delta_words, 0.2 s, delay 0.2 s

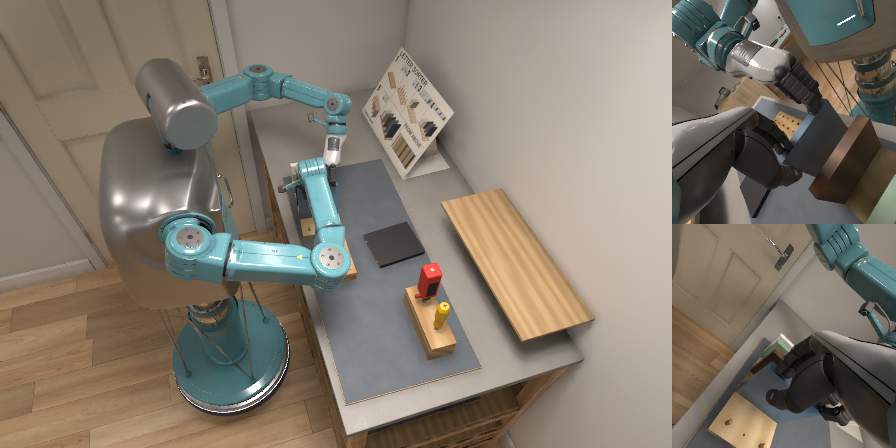R -95 1046 982, 0 100 5, -19 -5 98, 29, tips 15 25 124, 21 67 125, 4 70 125. L -14 1046 1042, 2 100 -3, 9 3 100, 30, tips 15 -24 124, 21 -68 125, 4 -70 125. Base. Camera 1219, 0 78 63, 100 0 0

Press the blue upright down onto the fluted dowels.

R right 1 down 5 near 2 tipnear 3 open 9t500500500i502515502m500503502 L right 1 down 6 away 2 tipaway 2 open 9t500500500i499484503m500496502 B500500500
